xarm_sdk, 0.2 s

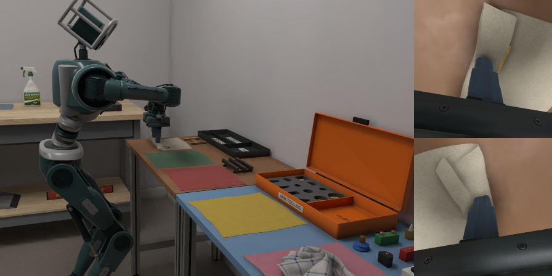R 388 88 37, -1 1 -100, -100 1 1, 0. L 401 198 40, 0 0 -100, 100 -2 0, 0. Base. Camera -182 -1872 526, 38 90 -23, 92 -39 3
right.set_servo_cartesian([388.3, 87.8, 37.4, 179.6, 0.7, -90.9])
right.set_gripper_position(0)
left.set_servo_cartesian([400.6, 197.8, 39.6, 180.0, -0.2, 88.7])
left.set_gripper_position(0)
base.move(0.0, 0.0, 0.0)

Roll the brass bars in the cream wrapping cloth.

right.set_servo_cartesian([388.3, 87.9, 36.1, 179.5, 0.7, -90.8])
left.set_servo_cartesian([400.6, 197.8, 38.6, 180.0, -0.2, 88.7])
left.set_gripper_position(2)
base.move(0.1, 0.1, 0.0)
